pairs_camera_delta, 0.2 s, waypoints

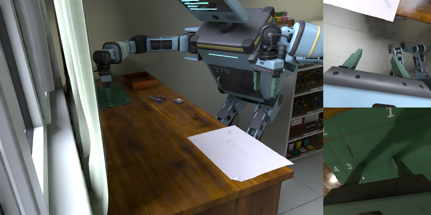R -289 -63 1449, 6 92 38, -35 -34 87, 80. L 386 -65 1009, 7 92 38, -37 -33 87, 80. Base. Camera 492, -6 -92 -38

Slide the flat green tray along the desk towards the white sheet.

R: position x=+46 y=+31 z=-82 rotation rx=+0.0 ry=-0.3 rz=-0.4 grip=+1 | L: position x=-1 y=+0 z=+0 rotation rx=+0.7 ry=+0.5 rz=+0.5 | base forward=+0 left=+0 turn_left=+0.0
